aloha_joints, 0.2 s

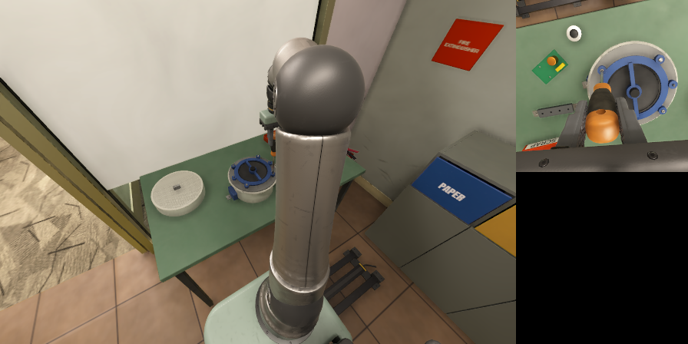R joints 24 13 -6 100 1 67 156, 451 -227 296, 0 0 -100, 11 99 0, 31. Torso joints 512. Base. Camera 1 110 723, 59 -34 -73, -50 -86 0
[0.414, 0.231, -0.106, 1.740, 0.026, 1.171, 2.722, 0.28, 0.512, 0.000, 0.000, 0.000]

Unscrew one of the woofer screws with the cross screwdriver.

[0.455, 0.232, -0.055, 1.746, 0.014, 1.162, 2.272, 0.19, 0.511, 0.000, 0.000, 0.000]
